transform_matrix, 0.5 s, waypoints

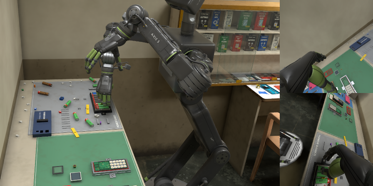R 368 -84 76, -10 -30 -95, 33 89 -31, 28, tips 15 25 125, 24 69 126, 6 69 126, -10 40 66, -22 39 59. L 447 313 411, 0 0 -100, -100 0 0, 96, tips 15 12 123, 21 -106 124, 4 -106 125, -13 -107 122, -28 -104 102. Base. Camera 598 1411 840, -23 -87 -43, -97 22 7
right matrix: -0.938 0.330 -0.105 0.368 0.346 0.890 -0.295 -0.084 -0.004 -0.313 -0.950 0.076; gripper: 0.028; thumb: 0.015 0.025 0.125; index: 0.024 0.069 0.126; middle: 0.006 0.069 0.126; ring: -0.010 0.040 0.066; little: -0.022 0.039 0.059
left matrix: 0.000 -1.000 -0.003 0.447 -1.000 0.000 -0.004 0.313 0.004 0.003 -1.000 0.411; gripper: 0.096; thumb: 0.015 0.012 0.123; index: 0.021 -0.106 0.124; middle: 0.004 -0.106 0.125; ring: -0.013 -0.107 0.122; little: -0.028 -0.104 0.102
base: 0.000 0.000 0.000

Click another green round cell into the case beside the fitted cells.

right matrix: -0.938 0.330 -0.105 0.368 0.346 0.891 -0.294 -0.084 -0.004 -0.312 -0.950 0.076; gripper: 0.029; little: -0.021 0.040 0.059
left matrix: 0.000 -1.000 -0.002 0.446 -1.000 0.000 -0.002 0.312 0.002 0.002 -1.000 0.411
base: 0.014 0.086 -0.141
